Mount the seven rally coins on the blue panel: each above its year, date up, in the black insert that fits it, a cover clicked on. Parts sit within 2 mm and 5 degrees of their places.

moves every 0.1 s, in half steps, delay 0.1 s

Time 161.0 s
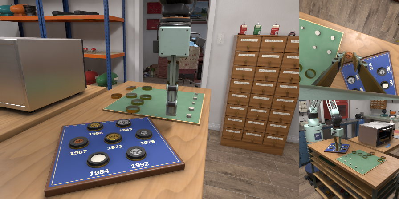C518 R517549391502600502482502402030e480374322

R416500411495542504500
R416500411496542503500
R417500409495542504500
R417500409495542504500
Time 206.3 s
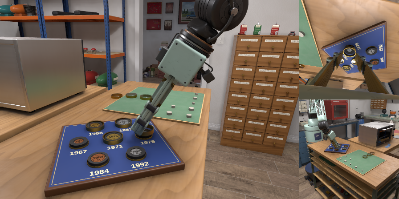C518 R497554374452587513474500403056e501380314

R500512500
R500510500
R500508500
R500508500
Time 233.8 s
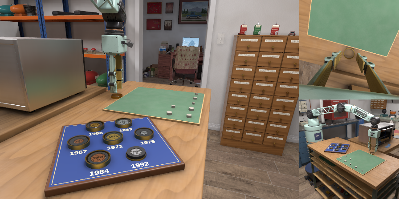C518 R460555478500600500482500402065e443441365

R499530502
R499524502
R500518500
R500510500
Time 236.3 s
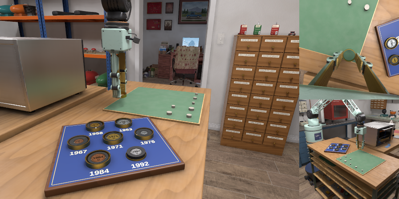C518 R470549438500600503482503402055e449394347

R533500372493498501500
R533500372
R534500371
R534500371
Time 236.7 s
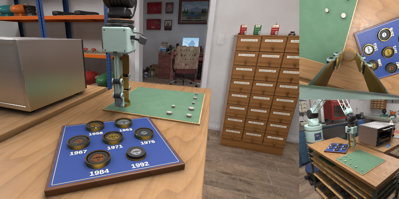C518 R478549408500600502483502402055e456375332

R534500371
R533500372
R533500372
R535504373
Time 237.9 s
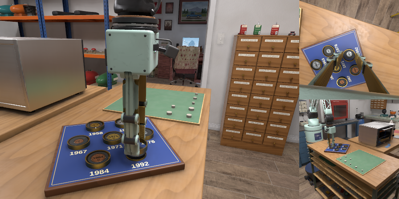C518 R493553349500600501484501401055e473358310

hold
hold
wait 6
R498500499
hold
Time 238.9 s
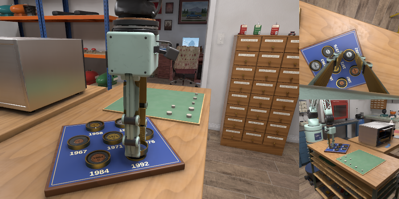C518 R493554349500600500484500401055e473359311

hold
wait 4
R498506499
R500512500499500502500
R500514500
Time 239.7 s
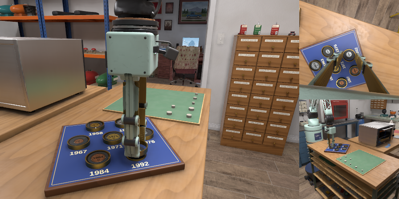C518 R493554349500600500484500401055e473359311

R500512500
R500510500
R500512500
R500512500
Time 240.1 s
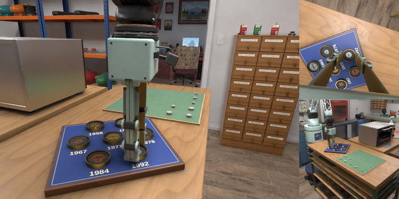C518 R493557349499600500484500401055e475361313

R500510500
R500512500
R500516500
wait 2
R500508500
R500502500500500500510
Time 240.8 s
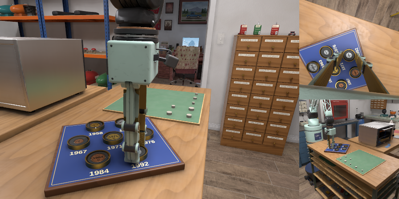C518 R493557349499600500484500401055e475362314

R500500500
hold
hold
hold
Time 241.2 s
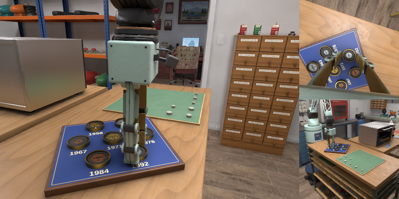C518 R493558349499600500484500401065e475362313

hold
R500486500
R498472499
R497450494
R493438487500500500515
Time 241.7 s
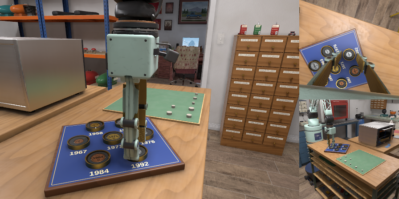C518 R493554349499600500484500401065e474360312

R485424473
R477418458
R472420446
R469428440
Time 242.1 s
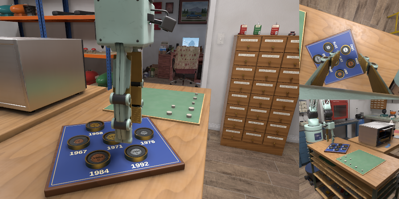C518 R489536341500600501484501401080e466344296

R472446446497500501500
R477464458
R487484474
R492496486
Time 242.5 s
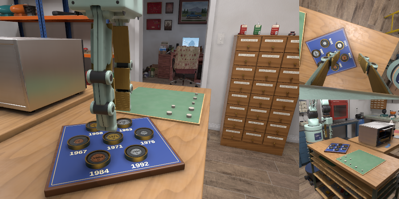C518 R484527332500600501484501401080e460336286

hold
hold
R501500498
hold
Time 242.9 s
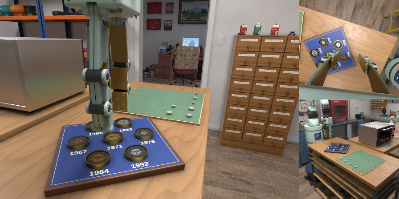C518 R484527331500600500484500401080e460336286

hold
hold
hold
hold
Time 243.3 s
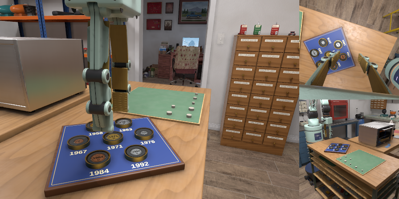C518 R484527331500600500484500401080e461336286

hold
hold
hold
hold
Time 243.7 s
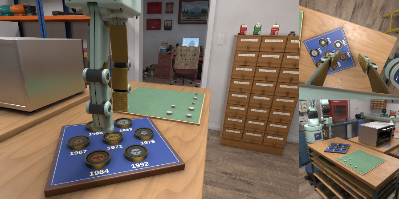C518 R484527331500600500484500401080e461336286

done
